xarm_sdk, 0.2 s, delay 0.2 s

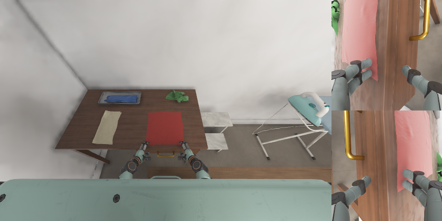R 369 -118 792, 67 31 -67, 71 0 71, 59, tips 0 -39 146, 12 38 146, -12 38 146. L 367 138 790, 69 -28 -67, -70 0 -72, 57, tips 0 38 146, 12 -36 147, -12 -36 147. Base. Head 0 55. Camera 123 0 1633, 57 0 -82, 0 -100 0
right.set_servo_cartesian([369.3, -117.5, 791.5, 133.5, -12.4, 102.8])
right.set_gripper_position(400)
right.move_thumb(0.0, -38.8, 145.6)
right.move_index(11.5, 37.7, 146.5)
right.move_middle(-11.5, 37.7, 146.3)
left.set_servo_cartesian([367.1, 138.1, 790.3, -132.9, -11.4, -101.7])
left.set_gripper_position(381)
left.move_thumb(0.0, 37.6, 145.7)
left.move_index(11.5, -36.0, 146.6)
left.move_middle(-11.5, -36.2, 146.7)
base.move(0.0, 0.0, 0.0)
head.move(0.1, 54.9)

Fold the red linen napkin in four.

right.set_servo_cartesian([369.1, -117.3, 788.7, 133.5, -12.4, 102.8])
right.set_gripper_position(403)
right.move_thumb(0.0, -38.5, 145.4)
right.move_index(11.5, 38.1, 146.5)
right.move_middle(-11.5, 37.4, 146.5)
left.set_servo_cartesian([367.5, 138.0, 789.7, -132.9, -11.4, -101.7])
left.set_gripper_position(384)
left.move_thumb(0.0, 37.9, 145.7)
left.move_index(11.5, -36.0, 146.7)
left.move_middle(-11.5, -36.6, 146.8)
base.move(0.0, 0.1, 0.0)
